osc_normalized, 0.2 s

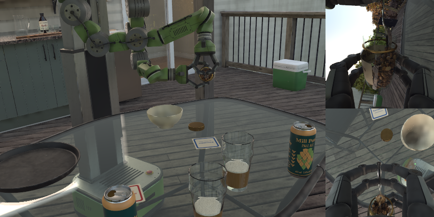R 568 74 180, 19 -27 -94, -87 -49 -3, 4, tips 18 -11 130, 18 9 131, -18 8 131, -18 -9 131. L 498 197 150, 80 59 -4, 11 -22 -97, 66, tips 19 41 146, 18 -41 146, -18 -42 146, -18 40 146. Camera 1283 -1107 518, -60 73 -33, 78 62 -5

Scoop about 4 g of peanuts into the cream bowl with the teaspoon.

[-0.029, 0.054, -0.048, 0.000, 0.000, 0.000, 1.00, 0.000, 0.000, 0.000, 0.000, 0.000, 0.000, 0.000, 0.000, 0.000, 0.000, -0.004, 0.006, 0.000, 0.000, 0.000, 0.000, 0.000, 0.000, 0.18, 0.000, 0.000, 0.000, 0.000, 0.000, 0.000, 0.000, 0.000, 0.000, 0.000, 0.000, 0.000]
